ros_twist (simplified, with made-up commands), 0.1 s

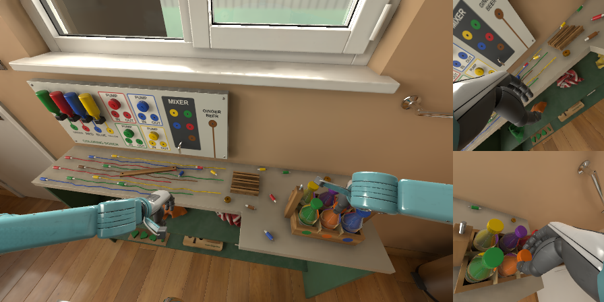R 433 -290 165, 0 1 -100, 77 -64 0, 26, tips 15 25 124, 21 65 125, 4 66 125. L 360 242 101, -1 0 -100, -100 0 1, 35, tips 15 -22 124, 21 -72 126, 4 -72 126. Base. Camera 127 12 639, 72 10 -69, 14 -99 0

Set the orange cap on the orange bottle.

right_twist: {linear: {x: 0.000, y: 0.000, z: 0.000}, angular: {x: 0.00, y: 0.00, z: 0.00}}
right_gripper: {position: 0.026}
right_thumb: {thumb_x: -0.010, thumb_y: -0.060, thumb_z: 0.010}
right_index: {index_x: 0.000, index_y: 0.031, index_z: 0.010}
right_middle: {middle_x: 0.000, middle_y: 0.020, middle_z: 0.010}
left_twist: {linear: {x: 0.000, y: 0.000, z: 0.000}, angular: {x: 0.00, y: 0.00, z: 0.00}}
left_gripper: {position: 0.035}
left_thumb: {thumb_x: 0.000, thumb_y: 0.000, thumb_z: 0.000}
left_index: {index_x: 0.000, index_y: 0.000, index_z: 0.000}
left_middle: {middle_x: 0.000, middle_y: 0.000, middle_z: 0.000}
cmd_vel: {linear: {x: 0.000, y: 0.000}, angular: {z: 0.00}}
